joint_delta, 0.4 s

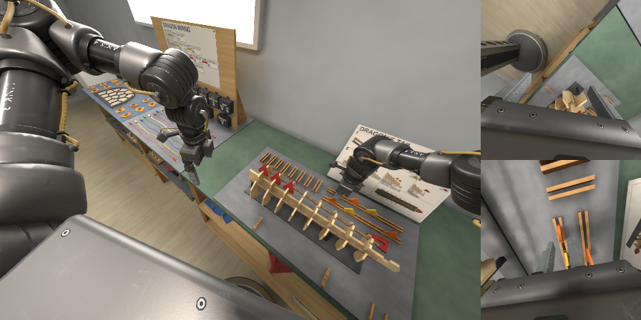R joints 88 18 -125 61 -57 14 -111, 627 -257 89, 0 0 -100, 94 -34 0, 24. L joints 121 40 -113 135 -72 15 101, 401 260 323, 0 0 -100, 99 16 0, 110. Torso joints 883. Base. Camera 125 27 728, 63 23 -74, 34 -94 0

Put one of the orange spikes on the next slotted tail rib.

R470486491461520503488500 L500500500499500500499500 B500500500
